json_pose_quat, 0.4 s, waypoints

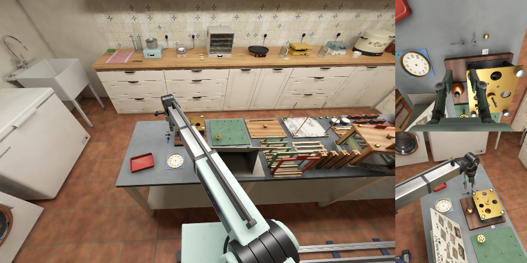R 772 315 144, -1 0 -100, 100 -7 -1, 37. Base. Head -2 48. Camera 34 167 900, 67 -3 -74, -4 -100 0
{"arm": {"position": [0.772, 0.315, 0.144], "rotation": [0.004, -0.730, -0.683, 0.001], "gripper": 0.037}, "base": [0.000, 0.000, 0.000], "head": [-0.043, 0.831]}

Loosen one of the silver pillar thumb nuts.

{"arm": {"position": [0.892, 0.290, 0.141], "rotation": [0.001, -0.901, -0.434, 0.000]}}
